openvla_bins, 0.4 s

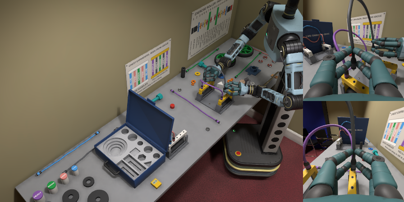R 370 -159 2028, -69 53 -49, -72 -50 48, 1, tips 18 -7 132, 19 10 132, -19 12 131, -19 -12 131. L 480 -85 1935, -99 -10 10, 14 -65 75, 0, tips 19 6 132, 19 -10 132, -19 -11 131, -19 12 131. Base. Camera 1447, 0 -73 -68

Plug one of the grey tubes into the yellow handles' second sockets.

128 136 135 127 127 130 0 128 128 128 128 128 128 128 128 128 128 128 128 131 138 137 130 127 127 0 128 128 128 128 128 128 128 128 128 128 128 128 128 128 128
